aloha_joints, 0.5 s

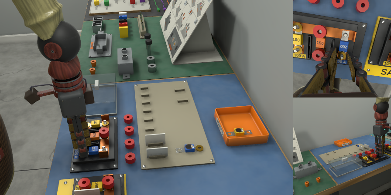R joints -4 5 47 108 0 19 -21, 432 27 46, 0 0 -100, 41 -91 0, 25. Torso joints 302. Camera 696 -511 583, -15 81 -57, 99 15 -4
[-0.063, 0.083, 0.826, 1.890, 0.004, 0.336, -0.366, 0.19, 0.302]

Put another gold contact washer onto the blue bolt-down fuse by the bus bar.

[-0.064, 0.052, 0.801, 1.904, 0.003, 0.379, -0.365, 0.20, 0.302]
